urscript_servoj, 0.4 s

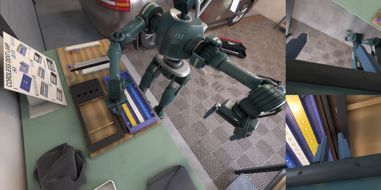R joints 85 -8 -92 44 -93 85 -23, 550 62 884, 0 0 -100, 97 -24 0, 21. L joints 134 85 -107 100 99 -116 16, 352 479 1101, 0 0 -100, 0 -100 0, 110. Torso joints 370. Base. Camera 748 365 1564, -47 -34 -82, -71 69 12
servoj([1.4817, -0.1474, -1.6095, 0.7692, -1.6147, 1.4904, -0.4048]) # right
rq_move(207) # right
servoj([2.3472, 1.4782, -1.8711, 1.7380, 1.7259, -2.0219, 0.2851]) # left
rq_move(0) # left
set_torso([0.370])
set_base([0.000, 0.000, 0.0000])

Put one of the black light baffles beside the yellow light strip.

servoj([1.4657, -0.1513, -1.6171, 0.7592, -1.6213, 1.4752, -0.4096]) # right
rq_move(228) # right
